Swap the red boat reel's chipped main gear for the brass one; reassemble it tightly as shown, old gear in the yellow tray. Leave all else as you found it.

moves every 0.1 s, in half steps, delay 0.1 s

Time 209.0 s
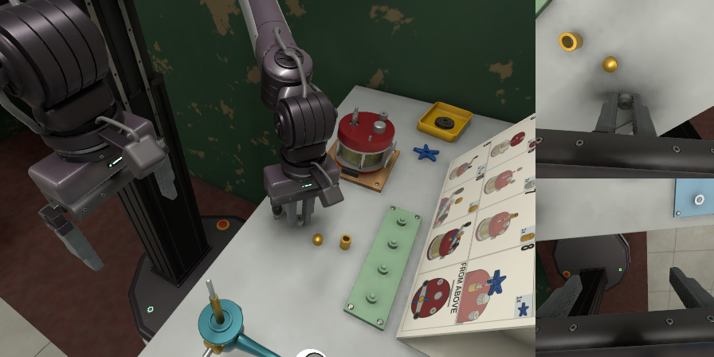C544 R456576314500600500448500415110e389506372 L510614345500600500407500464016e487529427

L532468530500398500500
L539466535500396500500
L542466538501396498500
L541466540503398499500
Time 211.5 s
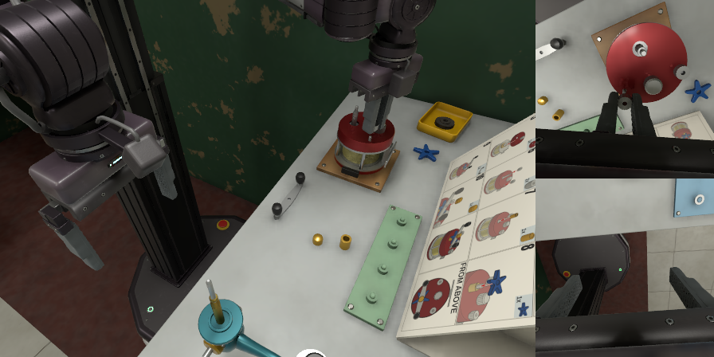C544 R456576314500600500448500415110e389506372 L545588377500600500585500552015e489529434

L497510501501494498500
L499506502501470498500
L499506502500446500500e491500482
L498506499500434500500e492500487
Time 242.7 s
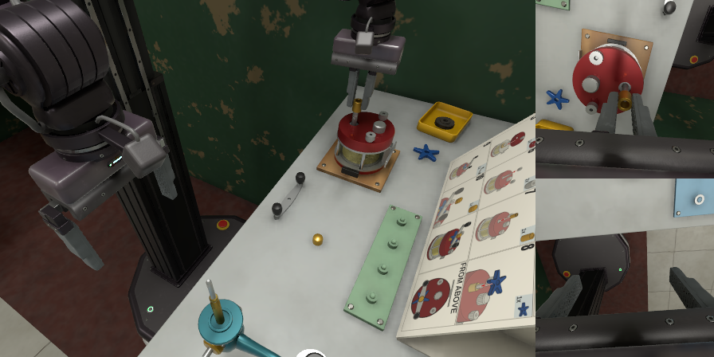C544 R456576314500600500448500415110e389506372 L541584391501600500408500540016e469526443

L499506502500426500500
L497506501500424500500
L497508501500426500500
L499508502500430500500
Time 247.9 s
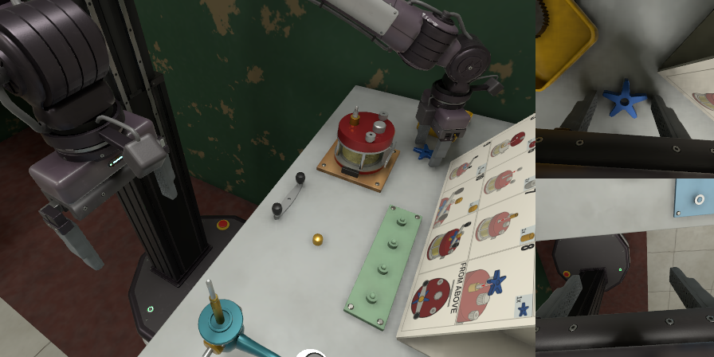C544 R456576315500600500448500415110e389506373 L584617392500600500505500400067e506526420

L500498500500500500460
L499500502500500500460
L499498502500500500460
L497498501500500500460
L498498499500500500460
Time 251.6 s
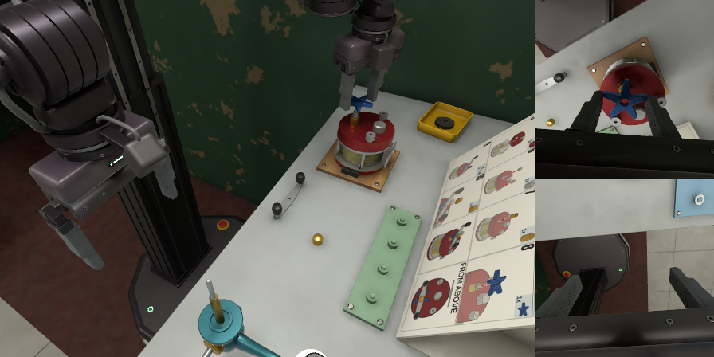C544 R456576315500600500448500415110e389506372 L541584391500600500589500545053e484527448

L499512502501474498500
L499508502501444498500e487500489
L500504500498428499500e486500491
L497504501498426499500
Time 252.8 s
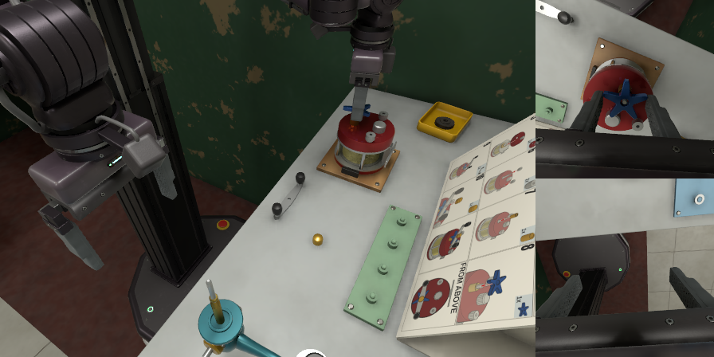C544 R456576315500600500448500415110e389506372 L541587391500600500530500595053e482528444

L497496503500594500500
L497494501500586500500
L499494502500566500500e483494511
L499494502500536500500
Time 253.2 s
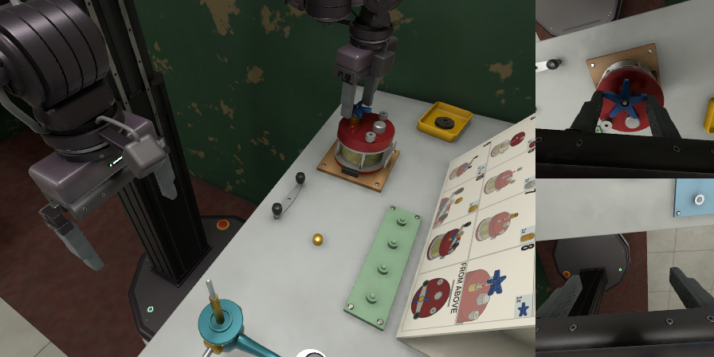C544 R456576314500600500448500415110e389506372 L541586391500600500581500559053e478527446

hold
L498498499
L498500499500500500500
hold
hold
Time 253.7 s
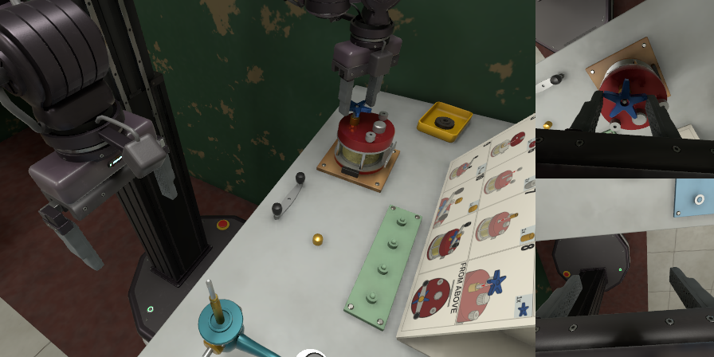C544 R456576314500600500448500415110e389506372 L541586391500600500589500545053e477527447

L497502501500494500500
L497506501500468500500
L498506499498440499500
L500506500500428500500
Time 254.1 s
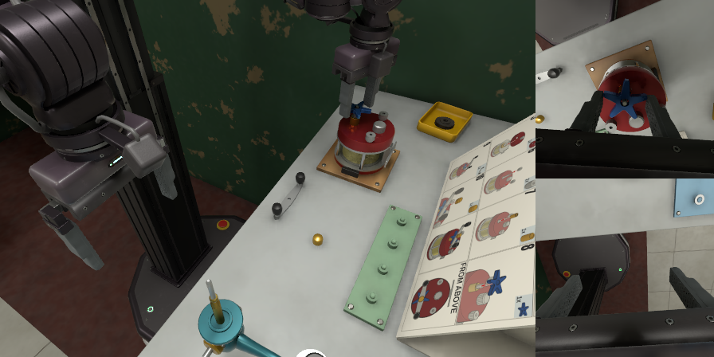C544 R456576315500600500448500415110e389506372 L541587391500600500580500560053e477527446

L500504500500426500500
L499502502500424500500
L498502499500430500500
L498502499500458500500
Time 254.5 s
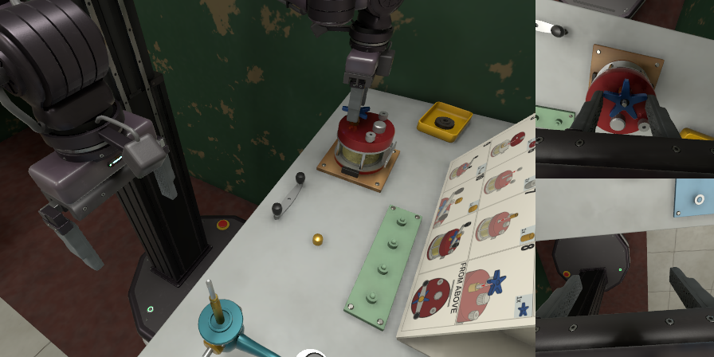C544 R456576314500600500448500415110e389506372 L541588391500600500535500594053e479528443

L499500502
L499498502
L497498501501500498500
hold
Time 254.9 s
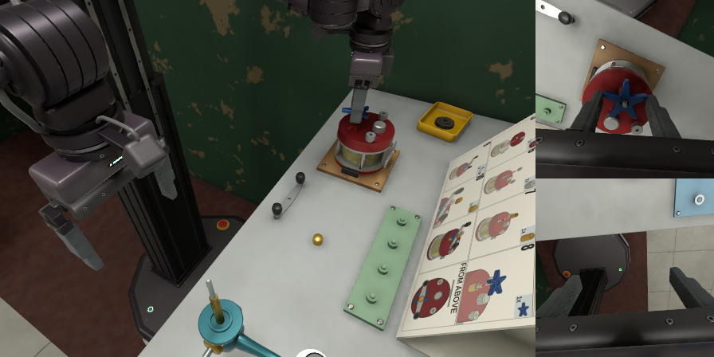C544 R456576314500600500448500415110e389506372 L541588391500600500523500597053e480528442

L499500502500500500500
hold
hold
L498504499
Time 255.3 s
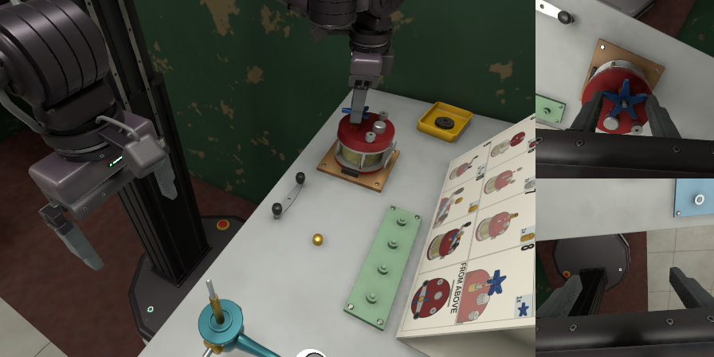C544 R456576314500600500448500415110e389506372 L541588391500600500523500597053e480528442

L498510499500508500500
L500508500500548500500
L500504500500592500500
L500504500500610500500
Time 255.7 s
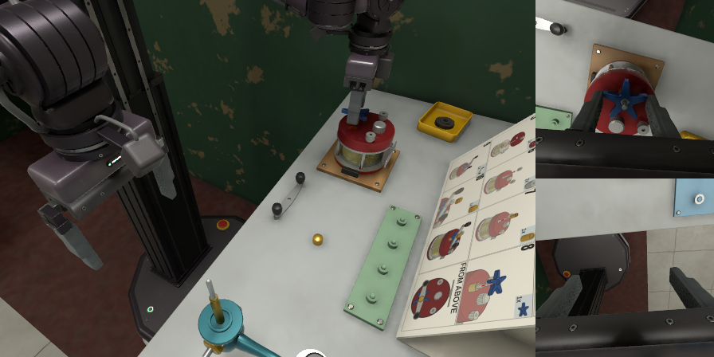C544 R456576315500600500448500415110e389506372 L540589391500600500547500589053e478528441

L500504500500612500500
L500504500500614500500
L500504500500614500500
L500504500500614500500
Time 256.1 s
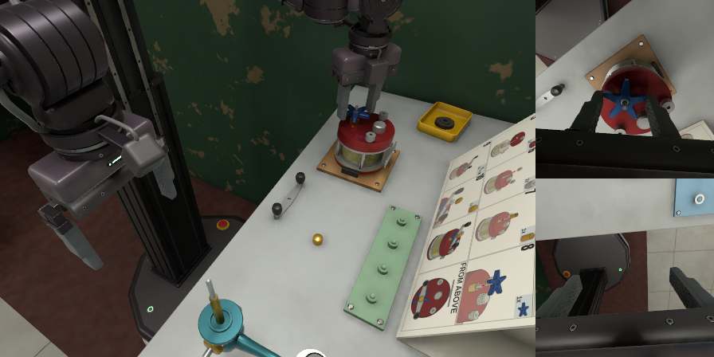C544 R456576315500600500448500415110e389506372 L541589391500600500597500522053e474527445

L498504499500612500500
L498504499500612500500
L498504499500614500500
L498504499500614500500
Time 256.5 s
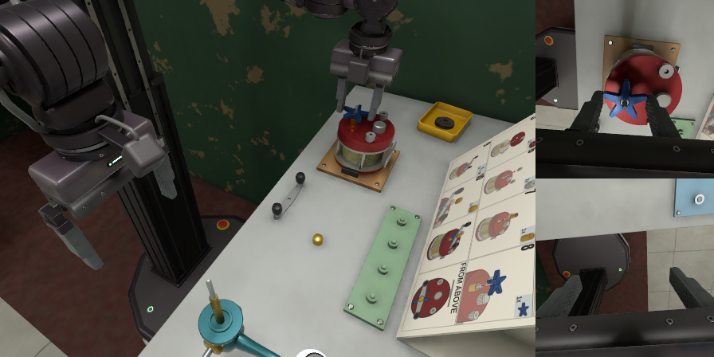C544 R456576315500600500448500415110e389506372 L541589391500600500581500441053e471526447

L498504499500614500500
L498504499500614500500
L498504499500614500500
L498504499500614500500
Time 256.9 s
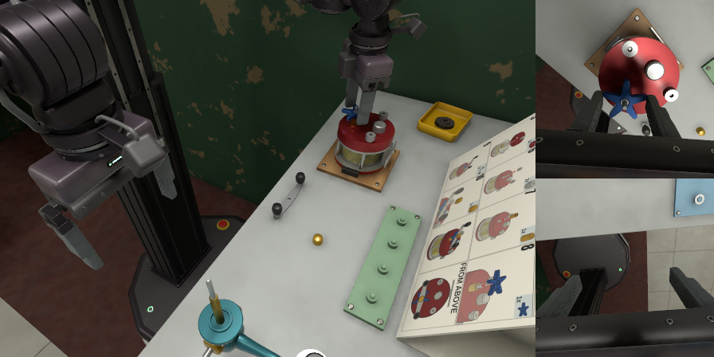C544 R456576315500600500448500415110e389506372 L541589391500600500496500400053e469525446

L498504499500612500500
L497502501500612500500
L497502501500614500500
L497502501501614498500
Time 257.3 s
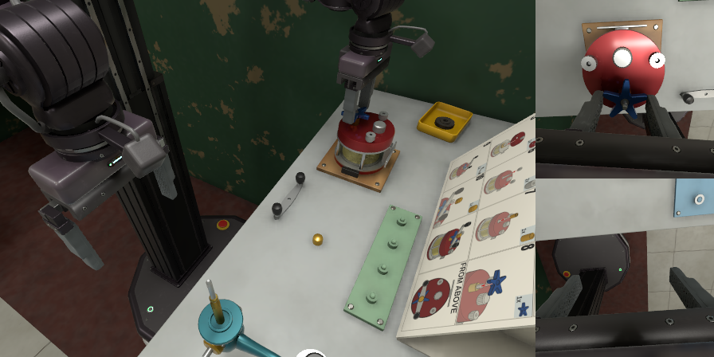C544 R456576314500600500448500415110e389506372 L541589391500600500429500430053e470526445

L497502501501614498500e520506490
L497502501500612500500
L499502502501614498500
L499502502501614498500
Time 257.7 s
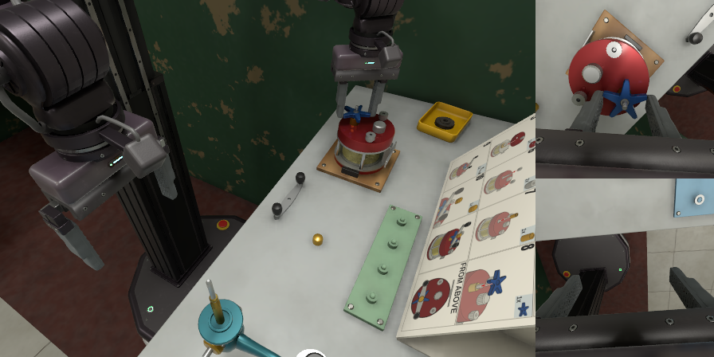C544 R456576314500600500448500415110e389506372 L541589391500600500400500508053e473527442

L499502502501612498500
L499502502501614498500e518502502
L499502502501614498500e508500507
L499502502501612498500e507498511
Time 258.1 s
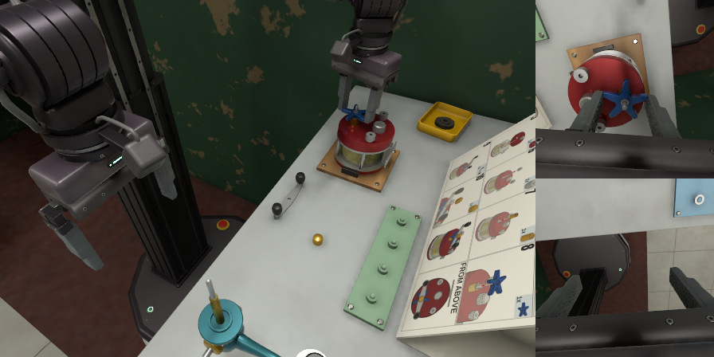C544 R456576314500600500448500415110e389506372 L540589391500600500451500587053e477528439

L499502502501612498500e504498512
L500500500500614500500e503498510
L500500500500614500500e502498507
L500500500498612499500e502500507
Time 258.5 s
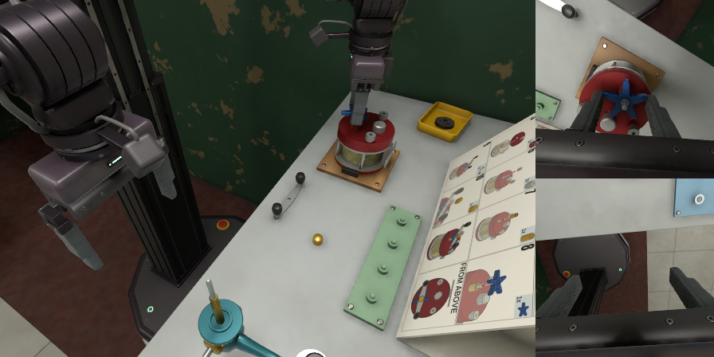C544 R456576315500600500448500415110e389506372 L540589391500600500524500597053e477528439

L500500500500604500510e501502503
L500500500500564500500
L500500500498522499500
hold
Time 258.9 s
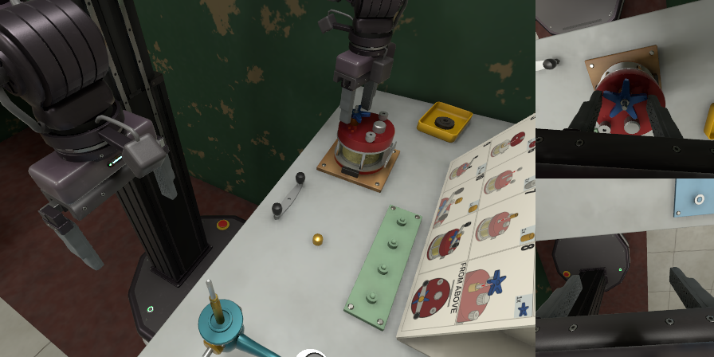C544 R456576314500600500448500415110e389506372 L541589391500600500576500566062e477528439

hold
hold
L503498499500452500500
L510500497500404500500
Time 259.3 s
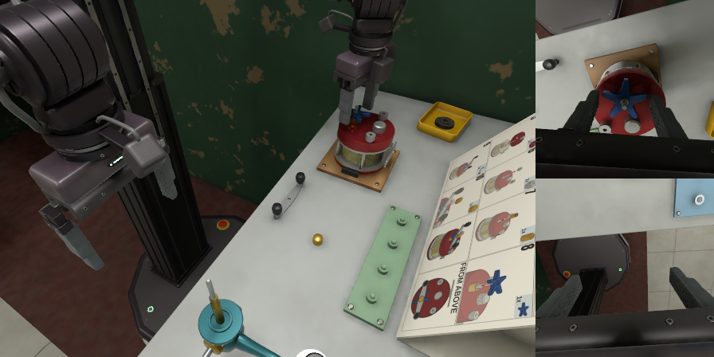C544 R456576314500600500448500415110e389506372 L541589391500600500572500569063e477528440

L506500500500388500500
L501498504500388500500
L498498506500390500500
L497498508501390498500
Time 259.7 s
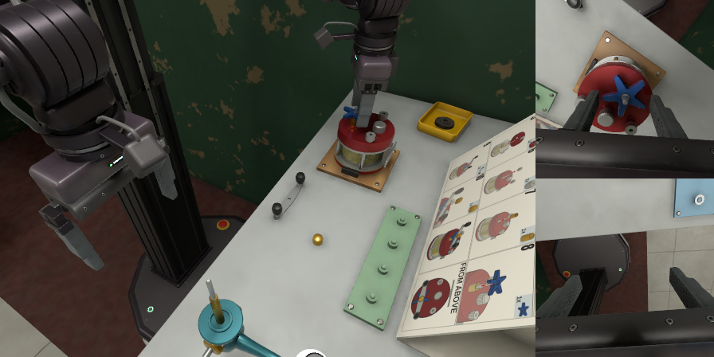C544 R456576314500600500448500415110e389506372 L542589391499600500495500600063e474527441

L497498508501388498500
L495500507500388500500
L494498504500390500500
L492498504501390498500
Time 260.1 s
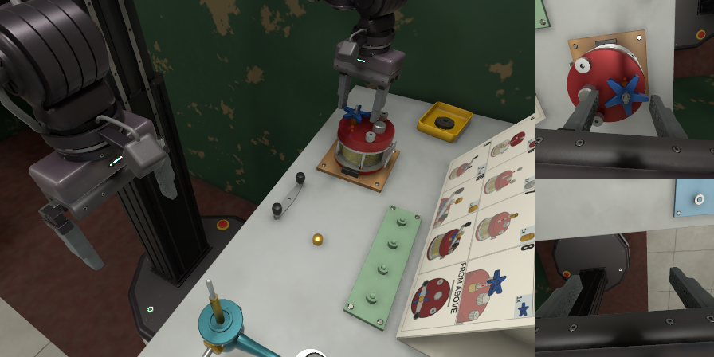C544 R456576315500600500448500415110e389506372 L541589393499600500414500552063e469526444

L492498504501390498500
L490500503500390500500
L492500499500388500500
L494498498500388500500
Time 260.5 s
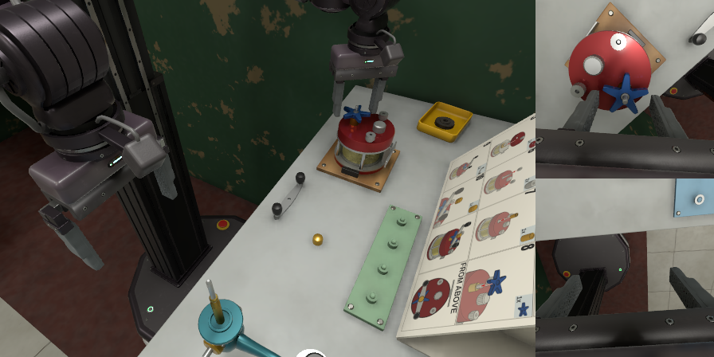C544 R456576315500600500448500415110e389506372 L540589393500600500405500469063e468525447

L494498498500390500500
L495500496500390500500
L495500496500388500500
L496498494500388500500
